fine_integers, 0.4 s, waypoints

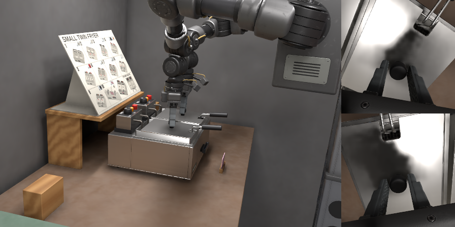R 510 -108 966, 0 0 -100, -21 98 0, 33. L 484 64 966, 0 0 -100, -43 91 0, 33. Base. Camera 0 1235 1378, 37 -88 -29, -91 -40 6
50955,-10773,96637,-3288,31239,12,3253,48414,6447,96575,6833,-30625,24,3276,0,0,0

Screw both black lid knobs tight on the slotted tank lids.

50903,-10751,96665,-7377,30538,17,3253,48404,6432,96602,10825,-29454,29,3256,21,0,3
